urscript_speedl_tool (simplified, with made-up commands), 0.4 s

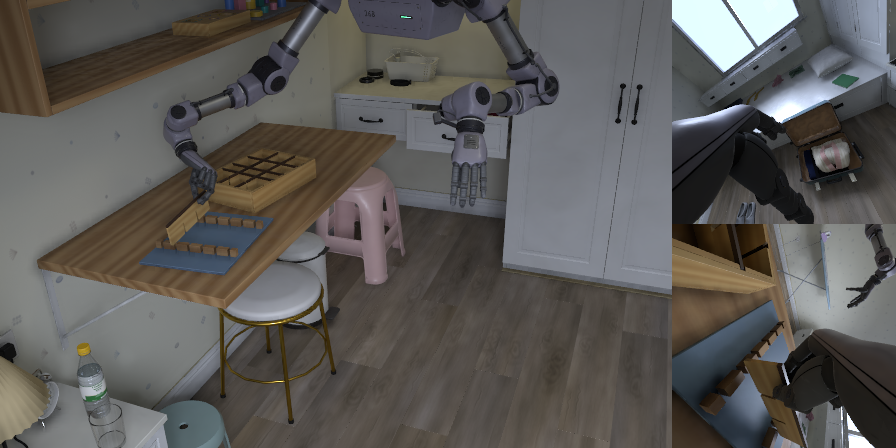R -427 789 1802, -19 80 -57, 97 6 -24, 0, tips 15 39 124, 21 54 125, 5 52 125, -11 40 63, -27 36 54. L 258 658 1486, -6 100 -4, 17 5 98, 96, tips 15 12 123, 26 -105 124, 5 -106 125, -16 -106 122, -40 -102 103. Base. Camera 1757, -2 44 90, 100 4 0

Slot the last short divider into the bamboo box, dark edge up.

right: speedl(in_tool([-0.086, -0.007, -0.114, 0.00, 0.00, 0.00]), a=5)
right: rq_move(255)
right: set_thumb([0.000, 0.000, 0.000])
right: set_index([0.000, 0.000, 0.000])
right: set_middle([0.000, 0.000, 0.000])
right: set_ring([0.000, 0.000, 0.000])
right: set_little([0.000, 0.000, 0.000])
left: speedl(in_tool([0.000, 0.000, 0.000, 0.00, 0.00, 0.00]), a=5)
left: rq_move(0)
left: set_thumb([0.000, 0.000, 0.000])
left: set_index([0.000, 0.000, 0.000])
left: set_middle([0.000, 0.000, 0.000])
left: set_ring([0.000, 0.000, 0.000])
left: set_little([0.000, 0.000, 0.000])
set_base([0.000, 0.000, 0.000])
